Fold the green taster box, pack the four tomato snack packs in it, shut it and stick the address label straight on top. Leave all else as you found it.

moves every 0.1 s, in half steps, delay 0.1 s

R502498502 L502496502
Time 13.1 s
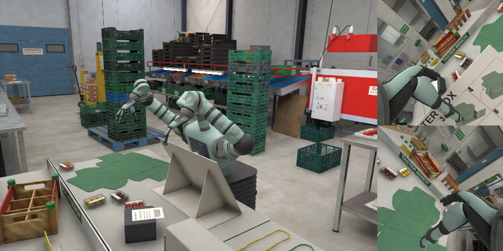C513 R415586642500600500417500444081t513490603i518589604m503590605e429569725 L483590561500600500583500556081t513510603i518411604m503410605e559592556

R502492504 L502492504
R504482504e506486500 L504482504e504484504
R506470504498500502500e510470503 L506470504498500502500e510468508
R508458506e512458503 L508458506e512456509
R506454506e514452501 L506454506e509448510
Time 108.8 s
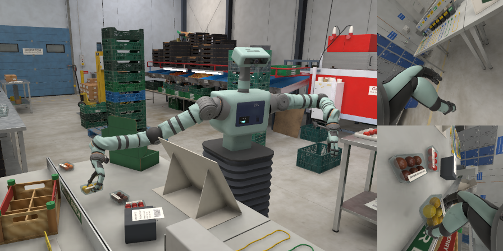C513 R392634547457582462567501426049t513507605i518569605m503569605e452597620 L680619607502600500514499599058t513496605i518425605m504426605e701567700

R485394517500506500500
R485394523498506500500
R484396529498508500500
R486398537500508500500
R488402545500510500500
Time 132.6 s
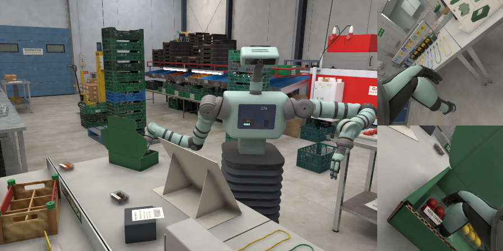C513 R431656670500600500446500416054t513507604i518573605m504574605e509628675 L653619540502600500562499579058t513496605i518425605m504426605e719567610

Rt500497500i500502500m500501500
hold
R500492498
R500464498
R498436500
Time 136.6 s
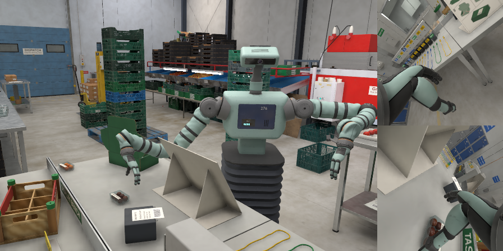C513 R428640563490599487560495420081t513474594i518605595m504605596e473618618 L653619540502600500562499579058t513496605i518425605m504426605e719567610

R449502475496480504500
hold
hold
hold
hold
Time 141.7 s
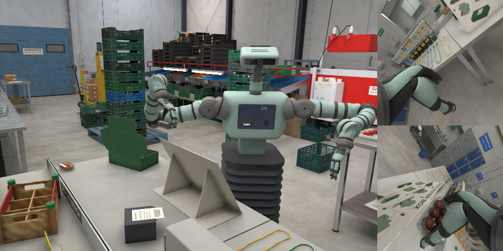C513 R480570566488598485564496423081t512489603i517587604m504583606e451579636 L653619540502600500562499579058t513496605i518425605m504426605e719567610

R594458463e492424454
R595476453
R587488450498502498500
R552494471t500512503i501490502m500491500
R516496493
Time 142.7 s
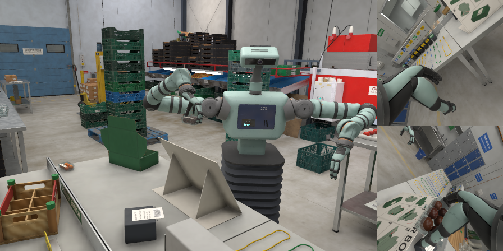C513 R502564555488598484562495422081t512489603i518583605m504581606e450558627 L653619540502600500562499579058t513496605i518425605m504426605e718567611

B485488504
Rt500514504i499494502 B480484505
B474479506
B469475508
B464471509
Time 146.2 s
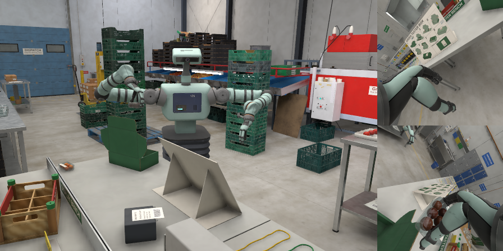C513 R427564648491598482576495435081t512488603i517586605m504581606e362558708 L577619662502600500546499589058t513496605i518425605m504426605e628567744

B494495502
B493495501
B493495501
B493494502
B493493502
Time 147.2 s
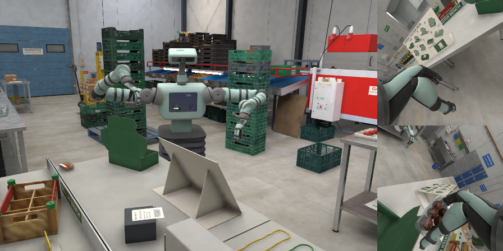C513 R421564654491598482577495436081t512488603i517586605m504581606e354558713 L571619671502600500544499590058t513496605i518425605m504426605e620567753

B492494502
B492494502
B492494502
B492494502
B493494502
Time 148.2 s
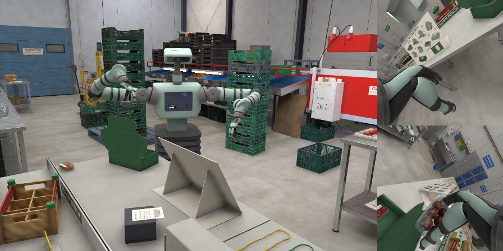C513 R414564660492598482578495438081t512488603i517586605m504581606e347558718 L564619679502600500543499590058t513496605i518425605m504426605e613567761

B496497501
B497497501
B497498501
B497498501
hold
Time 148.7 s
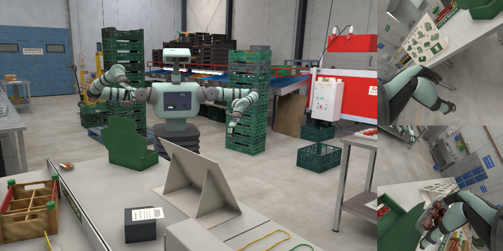C513 R413564661492598482578495438081t512488603i517586605m504581606e346558719 L563619681502600500543499590058t513496605i518425605m504426605e611567764

hold
hold
hold
hold
hold
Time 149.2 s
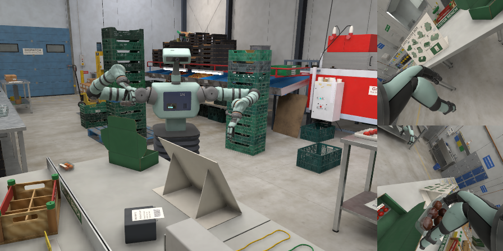C513 R413564661492598482578495438081t512488603i517586605m504581606e346558719 L563619681502600500543499590058t513496605i518425605m504426605e611567764

hold
hold
hold
hold
hold
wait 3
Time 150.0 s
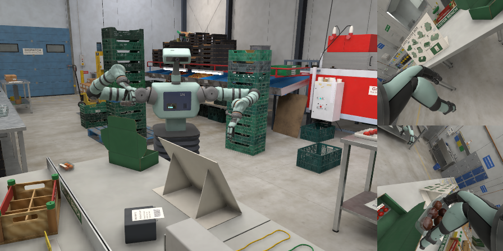C513 R413564661492598482578495438081t512488603i517586605m504581606e346558719 L563619681502600500543499590058t513496605i518425605m504426605e611567764

hold
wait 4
R534522496500498500500
R567548487500496500500
R573558484500496500500e516468467
R569564483498496498500e517522441
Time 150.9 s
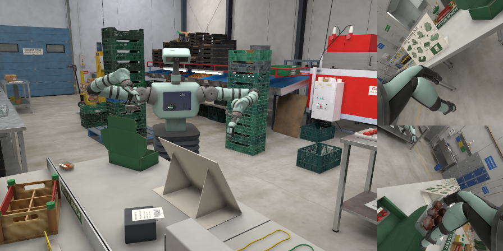C513 R424573659491598482579496439081t512488603i517586605m504581606e348551715 L563619681502600500543499590058t513496605i518425605m504426605e611567764

R563570481498494498500
R555576483500494498500
R545582486
R535586490498496500500
R522590497498494500500
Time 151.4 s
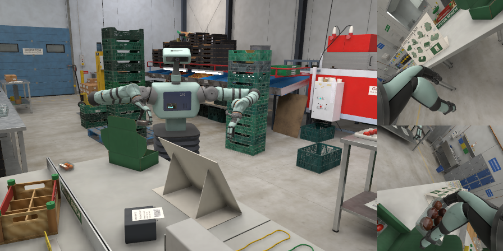C513 R438596654493598482582495442081t512488603i517586605m504581606e354569700 L563619681502600500543499590058t513496605i518425605m504426605e611567764

R506592502e503574510
R486592509500496500500e492566534
R469588514
R455580518498498500500
R441572519498498500500
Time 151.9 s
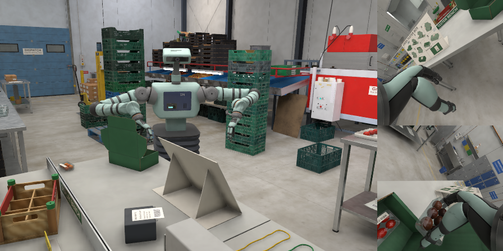C513 R433622656494598481584495445081t512488603i517586605m504581606e351584711 L563619681502600500543499590058t513496605i518425605m504426605e611567764

R431564515500496500500
R429552510
R456528506
R486508501
hold
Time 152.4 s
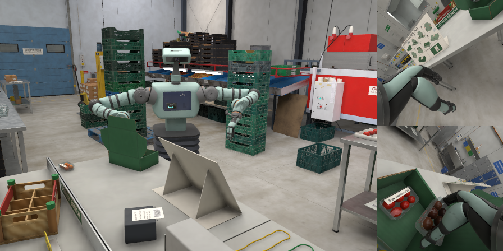C513 R419633657494598481585495447081t512488603i517586605m504581606e346581723 L563619681502600500543499590058t513496605i518425605m504426605e611567764

hold
hold
hold
R498496504
hold
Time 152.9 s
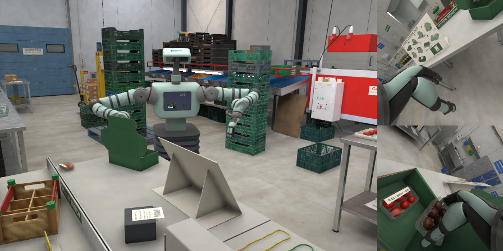C513 R419633657494598481585495447081t512488603i517586605m504581606e346581723 L563619681502600500543499590058t513496605i518425605m504426605e611567764

R500496502
hold
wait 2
R502532504
R502568504
R502578504e517570517
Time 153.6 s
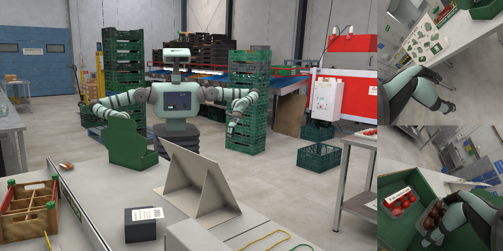C513 R419639658494598481585495447081t512488603i517586605m504581606e347587724 L563619681502600500543499590058t513496605i518425605m504426605e611567764

R502576504
R502558504
R500536504
R500516504
hold
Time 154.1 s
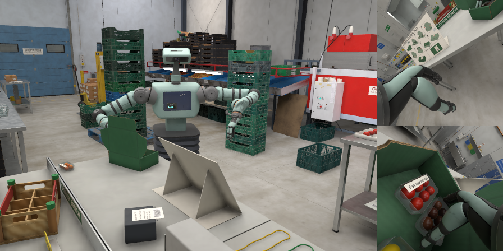C513 R420654658494598481585495447081t511488603i517586605m503581606e351597726 L563619681502600500543499590058t513496605i518425605m504426605e611567764

R498504500
Rt504514504i499493501m500494500
Rt503511503i500494501m500496500
Rt501504501i500498500m500499500
Rt499500500i500502500m500501500
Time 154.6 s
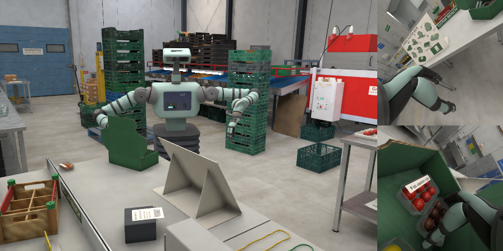C513 R420655658493598482585496447081t510488602i517585605m503581606e351598726 L563619681502600500543499590058t513496605i518425605m504426605e611567764

Rt499498499i500502500m500501500
Rt500498499i500502500m500502500
Rt501499499i500501500m500503500
Rt501498498i500501499m500503500
hold
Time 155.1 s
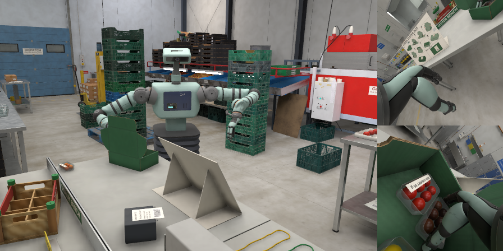C513 R420655658494598481585496447081t508484600i517590604m503584606e351598726 L563619681502600500543499590058t513496605i518425605m504426605e611567764

Rt502499499
Rt505500500m500501500
Rt502501500
Rt504501500i500502499
Rt499503500
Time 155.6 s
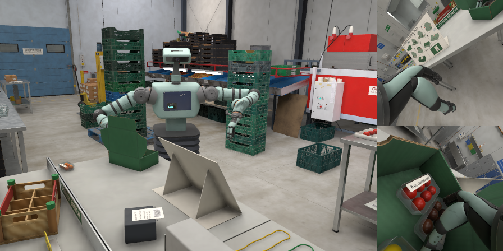C513 R420655658494598481585495447081t509479597i517589604m503586606e351598726 L563619681502600500543499590058t513496605i518425605m504426605e611567764

hold
Rt500503501
Rt498503502i500502499
Rt499503502
Rt501502501i500502498
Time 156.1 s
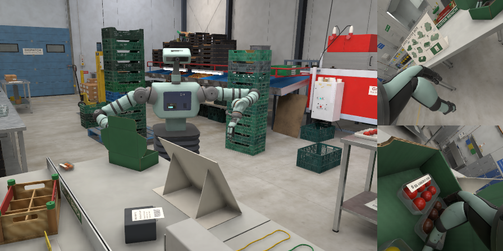C513 R420655658494598481585495447081t508477594i517590604m503586606e351598726 L563619681502600500543499590058t513496605i518425605m504426605e611567764

Rt498502501i500502498
Rt499500501i500502498
Rt502501501i500502498
Rt498501500i501503498
Rt500501498i501504497
Rt504501501i501500500m500506498
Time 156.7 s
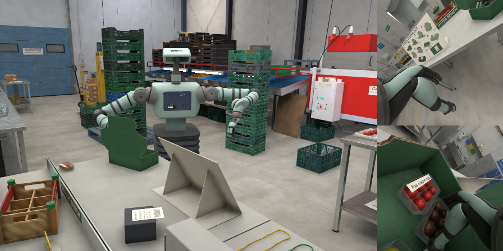C513 R420655658494598481585495447081t507477595i517590604m503586606e351598727 L563619681502600500543499590058t513496605i518425605m504426605e611567764

Rt506508506i500499500
Rt507506505i500500499m500504499
Rt503503502i500496502m500495501
Rt501501500i500495502
R500494502
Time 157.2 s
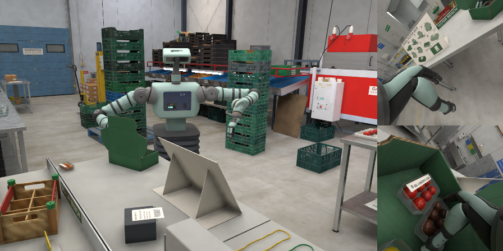C513 R420655658494598481585495447081t511482599i518587605m503588605e351598726 L563619681502600500543499590058t513496605i518425605m504426605e611567764

R500468502t499503501i500494501m500495500
R500440502t499505502m500496500
R502432504t501507503m500500499
R502434506t502505503i500510497m500509499
R502436508
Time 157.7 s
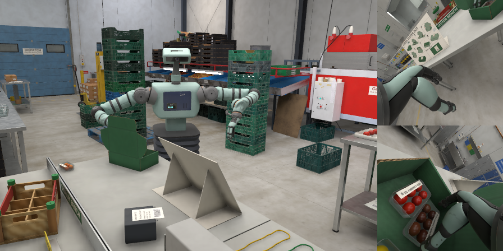C513 R420643658494598481585495447081t511486601i517578607m503583605e347588724 L563619681502600500543499590058t513496605i518425605m504426605e611567764

R504442508
R504464506t501499500i500506497
Rt500499500i500506498
R498496500i500504498
hold
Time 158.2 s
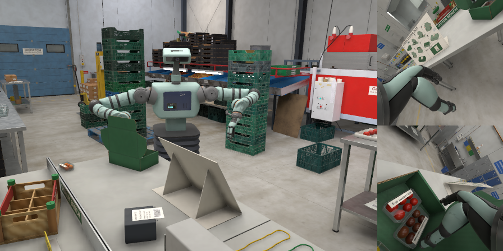C513 R421634659494598481585495447081t513487602i517589604m503591604e346582723 L563619681502600500543499590058t513496605i518425605m504426605e611567764

R500490502t500498499i500503498m500502499
R500452508500500498500t500493496i500510494m500508495e494466500
R499412512502500496500t500488493i500517490m500513491e490424499
R501396514504500496500t500488493i501516490e492396498
R497394514504500498500t498493495i501512492e500388506
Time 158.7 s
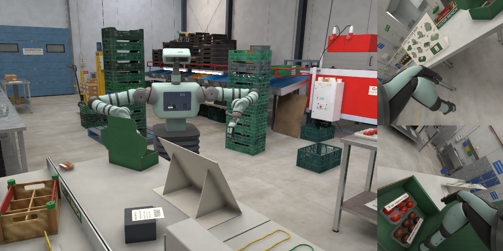C513 R420621660496598482584494447081t513479598i517598600m503600599e344567723 L563619681502600500543499590058t513496605i518425605m504426605e611567764

R495398514504500498500t500497497i501507494e501408520
R491396516504500496500i500504496e499460528
R483398519506500496500i500503496e493508528
R473400521506502496500
R461404518504504496500
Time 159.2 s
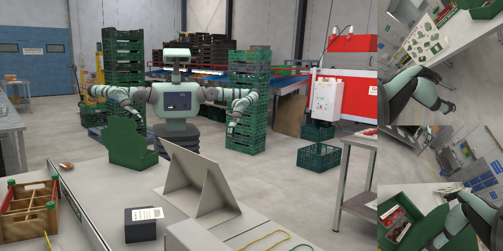C513 R418593664498599487584495446081t513474594i518605596m503605595e343558729 L563619681502600500543499590058t513496605i518425605m504426605e611567764

R447412515502504498500i500499499
R429430508502504500500
R412452500500504502500i500499501
R402474489498504502500
R397490485496506504500
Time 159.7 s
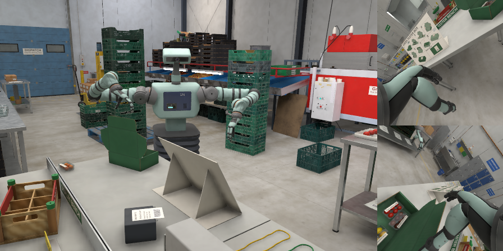C513 R400574666498599487582494443081t513474594i518605594m503605595e342566735 L563619681501600500543499590058t513496605i518425605m504426605e611567764

R395500483496506504500
R395506481496504504500
R397516481496504506500
R401526483496506506500
R407540483496506506500
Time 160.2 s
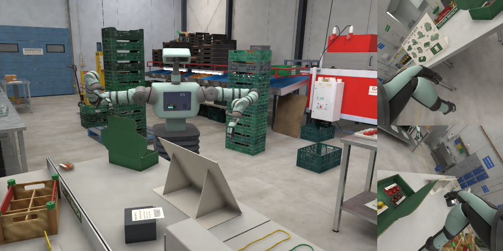C513 R372576660496598483580493441081t513474594i518605594m503605595e342573739 L563619681502600500543499590058t513496605i518425605m504426605e611567764

R413554484498504506500
R421566484498504504500
R425574486496504504500
R427574486496504506500
R429576486498504506500
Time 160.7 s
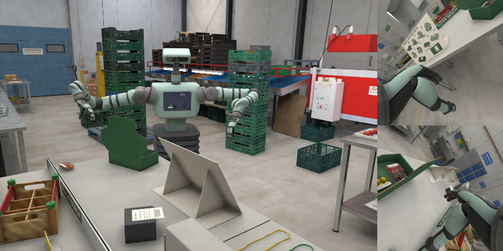C513 R349593654492598480579494438081t513474594i518605594m503605595e344584738 L563619681502600500543499590058t513496605i518425605m504426605e611567764

R429578486498504504500
R430578488496504504500e517546479
R434580489496504506500e519546475
R440586491498504504500e519540473
R450592495500504504500
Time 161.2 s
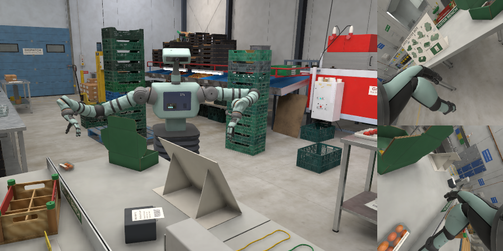C513 R330614650489597477577493436081t513474594i518605594m503605595e348595732 L563619681502600500543499590058t513496605i518425605m504426605e611567764

R460596498
R468600500
R476596501
R488560501
R498520504
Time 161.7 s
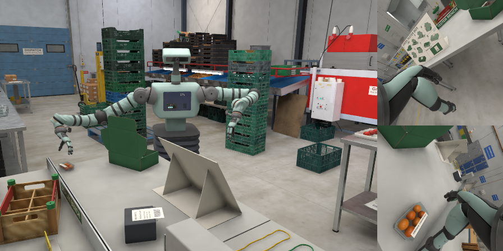C513 R321640648488597477576494435081t513474594i518605594m503605595e353602725 L563619681502600500543499590058t513496605i518425605m504426605e611567764

hold
hold
hold
hold
R502498500
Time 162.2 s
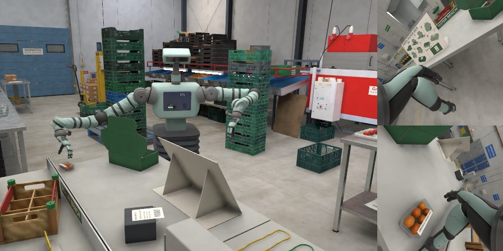C513 R320641648487596477576495435081t513474594i518605594m503605595e353603726 L563619681502600500543499590058t513496605i518425605m504426605e611567764

hold
hold
hold
R502526506
R501556510
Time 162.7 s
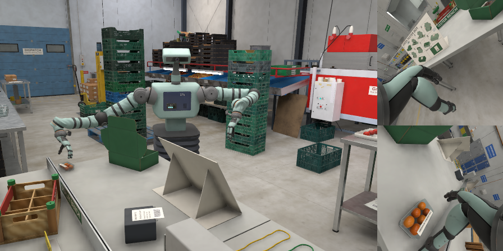C513 R321644649487597477576495435081t513474594i518605594m503605595e354604725 L563619681502600500543499590058t513496605i518425605m504426605e611567764

R500566508
R500560504
R502534502
R502508502
hold
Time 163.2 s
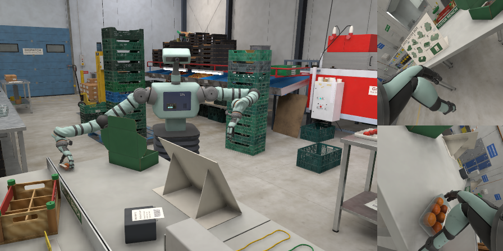C513 R321657649487597477576495435081t513474594i518605594m503605595e357607723 L563619681502600500543499590058t513496605i518425605m504426605e611567764

hold
hold
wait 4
Rt500505504i500493505m500495504
Rt500511507i500488508m500489508
Rt500511507i500487509m500488508
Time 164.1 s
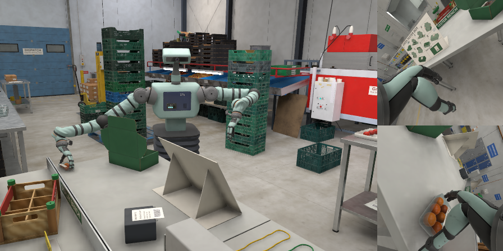C513 R321656649487597477576495435081t513476596i518602597m503603597e357607723 L563619681502600500543499590058t513496605i518425605m504426605e611567764

R500496502i500488506m500488506
Ri500501498m500487503
Rt500494496i500502498m500488502
Rt500492494m500490501
Rt500497498i500496502m500499501
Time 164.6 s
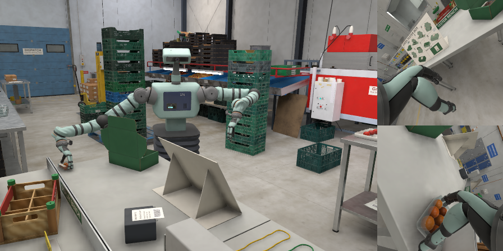C513 R321656649487597477576495435081t512481599i518596601m503585605e357607723 L563619681502600500543499590058t513496605i518425605m504426605e611567764

Rt500514506i500492504m500500501
Rt500521508i500490504m500500501
Rt501519507i500492503m500497500
Rt501511504i500493502m500494500
R502492502
